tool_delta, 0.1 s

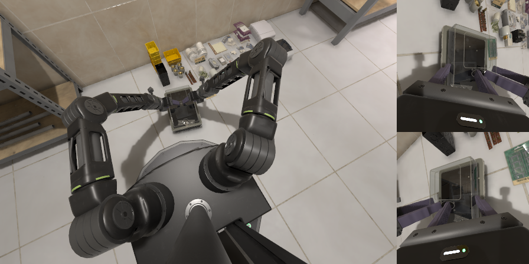R -56 907 567, -48 85 22, 84 36 42, 71. L -167 910 538, 36 83 42, 91 -41 5, 71. Camera 1037, 0 93 36, 100 0 0

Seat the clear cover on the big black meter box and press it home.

R497491504504500500498 L497511504496500500498
